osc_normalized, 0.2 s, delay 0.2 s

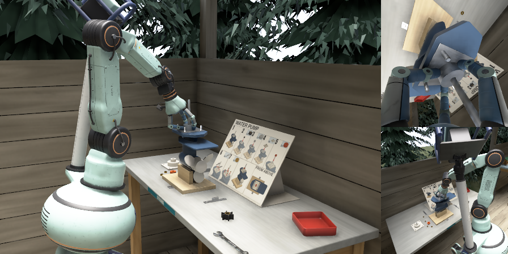R 327 94 980, 46 -2 -89, 89 -3 46, 44, tips 0 -17 133, 32 19 148, -32 18 148. Base. Camera -430 -1376 1313, 46 87 -20, 88 -47 0

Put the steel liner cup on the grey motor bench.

[0.002, 0.006, 0.140, 0.000, 0.000, 0.000, 0.59, 0.000, 0.000, 0.000, 0.000, 0.000, 0.000, 0.000, 0.000, 0.000, 0.000, 0.000, 0.000]
